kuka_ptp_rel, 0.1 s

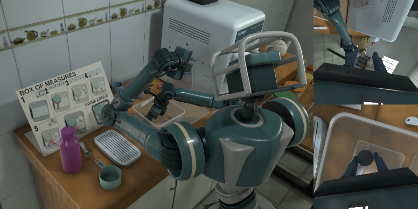R joints 65 0 -69 77 -128 80 19, 513 119 43, 26 31 -92, 75 -66 0, 47. L joints 78 22 -21 129 -97 97 120, 347 31 419, 42 -79 -45, 19 -41 89, 42. Torso joints 329. Base. Camera -498 576 956, 72 -35 -59, -40 -92 6

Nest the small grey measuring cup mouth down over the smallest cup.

R: PTP_REL {A1 0.19, A2 -0.01, A3 0.10, A4 0.08, A5 0.14, A6 0.21, A7 0.04}
